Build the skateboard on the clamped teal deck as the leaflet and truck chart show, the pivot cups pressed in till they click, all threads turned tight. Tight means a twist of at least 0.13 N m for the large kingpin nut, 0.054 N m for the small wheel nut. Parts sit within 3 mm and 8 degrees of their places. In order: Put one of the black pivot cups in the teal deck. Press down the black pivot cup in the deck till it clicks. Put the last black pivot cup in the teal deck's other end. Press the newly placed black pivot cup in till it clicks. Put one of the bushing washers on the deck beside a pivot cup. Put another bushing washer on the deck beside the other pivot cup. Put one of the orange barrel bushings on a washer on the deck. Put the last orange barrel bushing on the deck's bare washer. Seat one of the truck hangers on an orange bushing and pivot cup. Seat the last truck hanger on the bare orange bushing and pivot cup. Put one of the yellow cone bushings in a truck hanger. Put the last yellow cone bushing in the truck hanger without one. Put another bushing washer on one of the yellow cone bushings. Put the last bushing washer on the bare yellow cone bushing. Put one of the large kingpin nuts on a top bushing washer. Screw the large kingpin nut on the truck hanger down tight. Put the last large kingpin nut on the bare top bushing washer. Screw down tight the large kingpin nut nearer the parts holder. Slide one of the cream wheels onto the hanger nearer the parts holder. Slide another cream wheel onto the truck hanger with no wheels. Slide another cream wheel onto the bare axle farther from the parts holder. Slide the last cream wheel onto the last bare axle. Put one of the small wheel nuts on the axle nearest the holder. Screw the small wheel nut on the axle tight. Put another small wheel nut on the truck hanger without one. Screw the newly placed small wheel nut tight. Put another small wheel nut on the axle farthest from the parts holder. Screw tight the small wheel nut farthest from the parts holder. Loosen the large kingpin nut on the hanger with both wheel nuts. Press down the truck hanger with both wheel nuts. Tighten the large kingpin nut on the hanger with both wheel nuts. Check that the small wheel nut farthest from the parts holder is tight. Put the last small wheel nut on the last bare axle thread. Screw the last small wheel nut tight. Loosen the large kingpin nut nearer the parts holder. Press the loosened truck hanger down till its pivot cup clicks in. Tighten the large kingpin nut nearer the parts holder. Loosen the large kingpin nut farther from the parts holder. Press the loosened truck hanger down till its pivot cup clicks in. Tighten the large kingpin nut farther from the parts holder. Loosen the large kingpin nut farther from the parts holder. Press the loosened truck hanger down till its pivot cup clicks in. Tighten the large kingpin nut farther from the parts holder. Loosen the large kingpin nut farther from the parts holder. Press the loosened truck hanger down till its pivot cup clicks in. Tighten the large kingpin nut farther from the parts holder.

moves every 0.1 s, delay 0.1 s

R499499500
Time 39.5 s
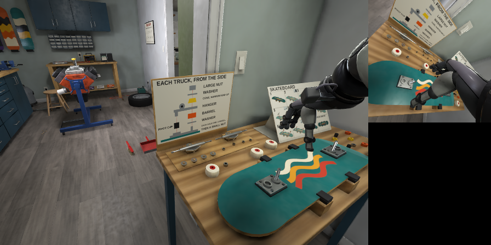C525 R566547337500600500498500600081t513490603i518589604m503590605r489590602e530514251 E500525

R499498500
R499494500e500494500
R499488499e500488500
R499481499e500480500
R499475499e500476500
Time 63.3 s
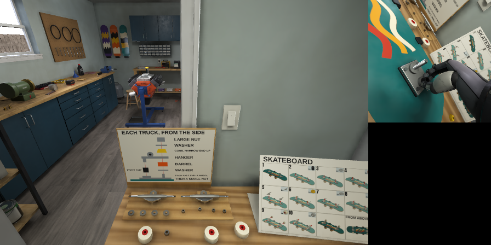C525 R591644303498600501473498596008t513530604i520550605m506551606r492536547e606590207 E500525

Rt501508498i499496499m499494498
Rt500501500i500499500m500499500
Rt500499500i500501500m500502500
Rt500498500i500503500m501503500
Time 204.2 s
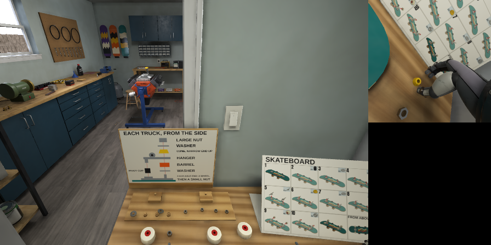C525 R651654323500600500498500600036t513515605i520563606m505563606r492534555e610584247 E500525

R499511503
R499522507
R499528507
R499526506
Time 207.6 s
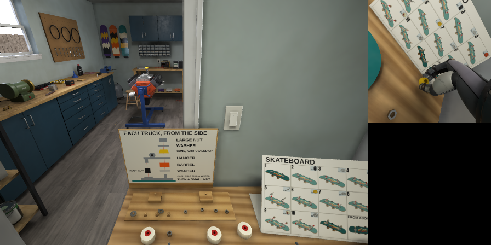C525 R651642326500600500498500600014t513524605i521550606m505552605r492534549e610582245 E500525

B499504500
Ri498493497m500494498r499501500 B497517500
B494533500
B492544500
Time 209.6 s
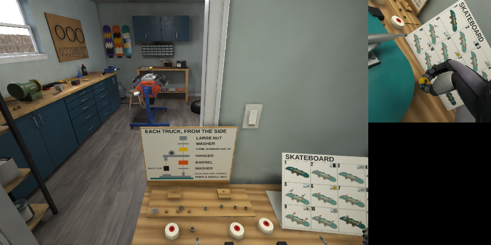C525 R641638324500600499477501597014t513524605i520549605m505552605r491535547e611583241 E500525

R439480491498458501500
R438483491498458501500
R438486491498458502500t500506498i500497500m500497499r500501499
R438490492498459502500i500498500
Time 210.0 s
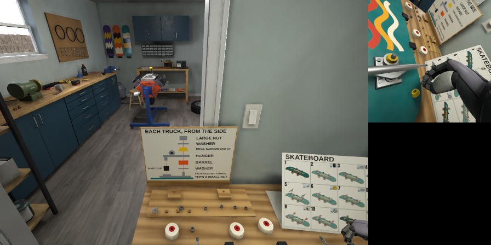C525 R622632321500600497435502576000t514534602i519544603m505547603r491535547e611584239 E500525

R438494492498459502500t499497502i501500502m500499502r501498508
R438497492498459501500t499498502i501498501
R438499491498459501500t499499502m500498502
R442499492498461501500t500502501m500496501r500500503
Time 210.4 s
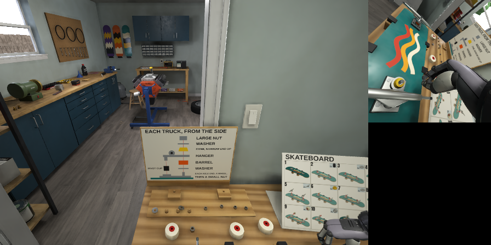C525 R602629319500600495408502538000t513533603i520544605m505546605r492534553e611581242 E500525

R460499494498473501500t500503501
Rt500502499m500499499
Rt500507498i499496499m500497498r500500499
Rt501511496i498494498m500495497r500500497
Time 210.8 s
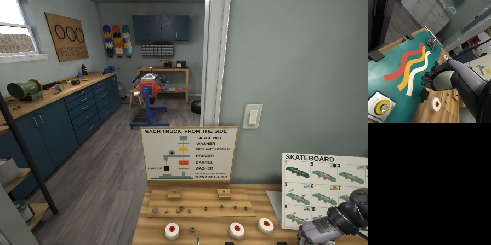C525 R587629316502600494400502504000t513534605i520542605m505542606r492534555e610578248 E500525

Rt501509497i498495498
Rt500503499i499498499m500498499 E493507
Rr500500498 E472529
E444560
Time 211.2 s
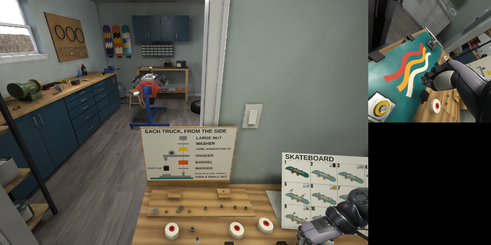C525 R587629317501600494400502503000t513536604i520542605m505542605r492534553e609578249 E500526

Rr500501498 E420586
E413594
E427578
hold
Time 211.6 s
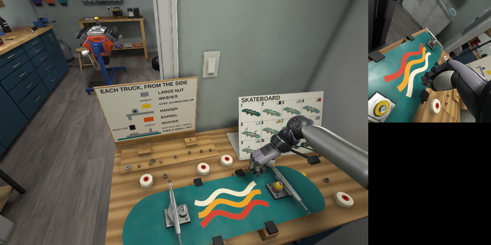C542 R560623339503600494403502476000t513536604i520542605m505542605r492535551e600572279 E484542

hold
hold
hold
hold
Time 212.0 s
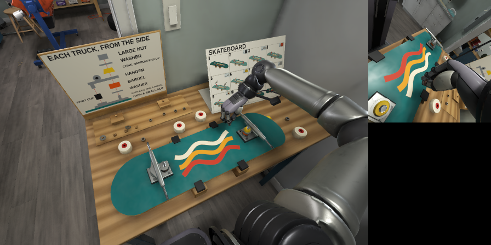C551 R542620348504600495408502462000t513536604i520542605m505542605r492535550e591568296 E475552

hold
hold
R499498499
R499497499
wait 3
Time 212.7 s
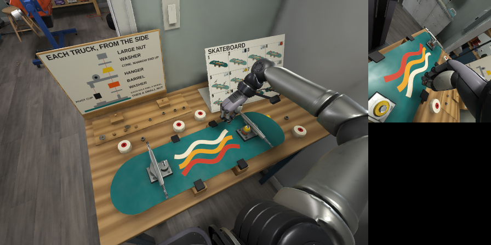C551 R542619348504600495408502462000t513536604i520542605m505542605r492535550e591568296 E475552

hold
Rt500498500i501505501m500496497
Rt500484503i501519504m499491487r500500501
Rt499471502i498535502m499490472r500499503
Rt499467501i495538499m500496463r500499504
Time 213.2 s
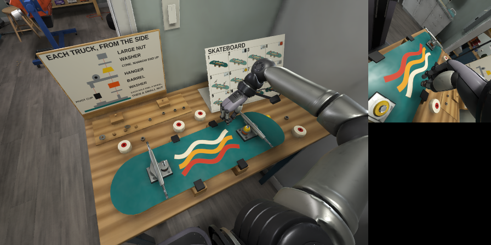C551 R542619348504600495408502462004t513528606i521552608m504536598r492535551e591568296 E475552

Rt500470498i494526497m501503470r500499504
Rt501478496i496518495m501505484
Ri496509497
Rt500493498
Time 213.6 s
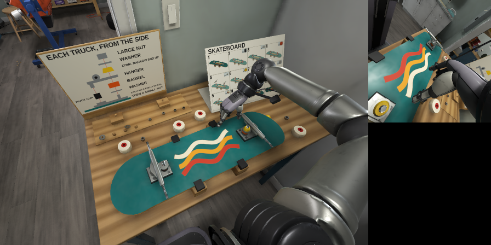C551 R542619348504600495408502462054t513494605i516585606m505536563r492534555e591568296 E475552

hold
B500497500
B499486500
R500499500 B499473501
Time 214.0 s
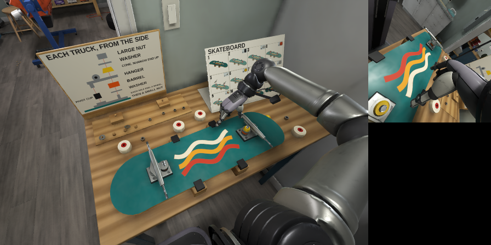C551 R542619348504600495408502462061t512490603i513589604m505536562r492534555e591568296 E475552

B499467501
B499474500
B499488500
hold
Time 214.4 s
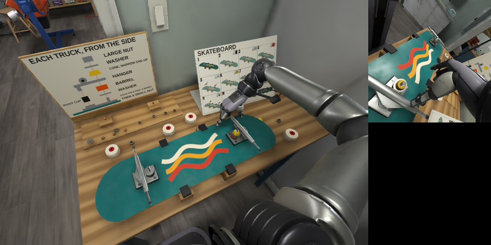C552 R541620348503600494408501462061t512490603i513589604m505536562r492534555e588568295 E475552

hold
hold
hold
hold
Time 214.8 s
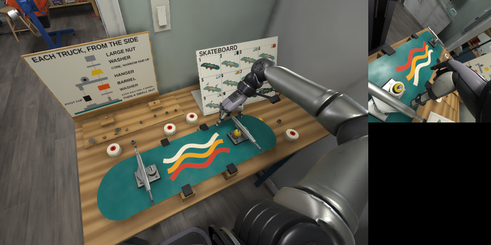C551 R542619348504600495408502462061t512490603i513589604m505536562r492534555e592568296 E475552

hold
hold
R516501508505513499500t500510501i499495501
R535504517509525498500t500516501i499488501
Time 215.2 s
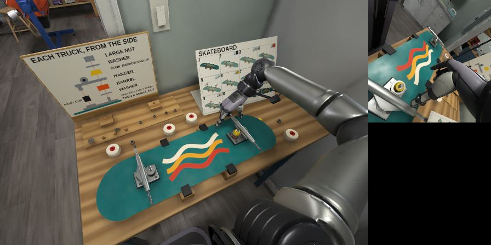C551 R542619348504600495408502462060t512490603i513589604m505536562r492534555e591568296 E475552

R550506523512535498500t500515501i500489501
R553508525514538498500t500512500i500487500
R552511525514538498500t500513500i500488500
R550516525514538497500t500506500i500488500
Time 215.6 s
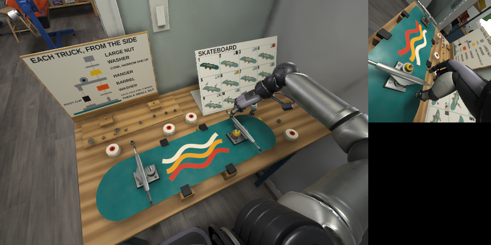C551 R558621357506600506400506500036t512507605i513574605m505536562r492534555e596575287 E475552

R550525525513537497500t500505500i500495500
R550533525513537497500t500502500i500495500
R550539525513537497500
R548541525513536497500t500499500i500499500
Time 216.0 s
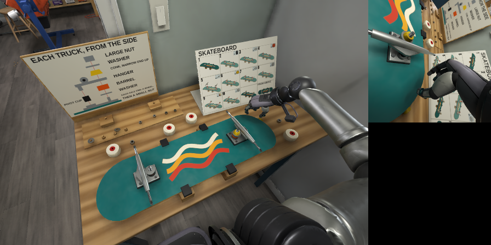C551 R575630366514598516410506542025t512513605i512565605m505536562r492534555e600581279 E475552

R540539521512530497500t501508499i501491499m500500499r500500499
R531534516509523498500t500502500i500499500m500501500r500500501
R518523509506514498500t501510499i501490499m500500499r500500499
Rt500498500i500504500m500500501r500500501
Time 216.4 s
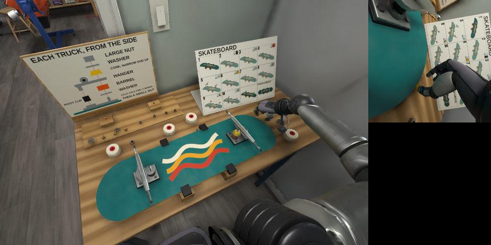C551 R588643373523595522429501570019t513517604i513560605m505537562r492534555e600583276 E475552

hold
hold
hold
hold
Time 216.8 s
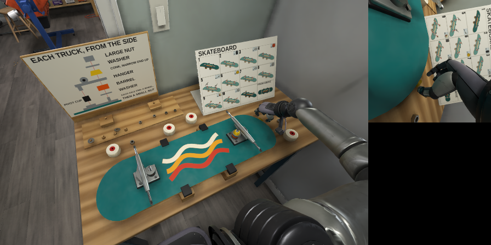C551 R590644373524594523432500573022t513516604i513563605m505536563r492534556e600583277 E475552

hold
hold
R499500500
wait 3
R500501502496498504500
R502503505492495507500
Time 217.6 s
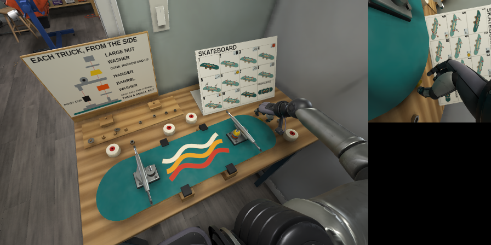C551 R590645373524594523431500573022t513516604i513563605m505536563r492534556e600583277 E475552

R502504507488493510500
R504504507488492511500
R505502506488493511500
R507501506490495510500
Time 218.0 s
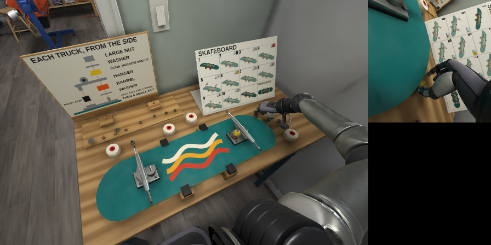C551 R590647375512599511426502567022t513516604i513563605m505536563r492534556e597578286 E475552

R506500507491496509500
R502503508492495509500
R497507507
R495512504498497504500
